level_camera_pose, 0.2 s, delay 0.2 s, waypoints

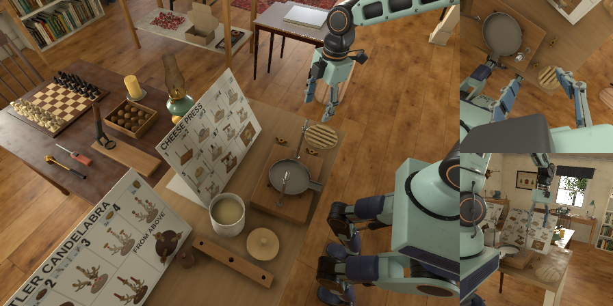R 260 582 606, 0 100 -2, -37 2 93, 86. Base. Camera 833, -3 80 59, 100 3 0
R565646401500600498463502593086 B500500500

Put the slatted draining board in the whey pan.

R572649408500600499478501597093
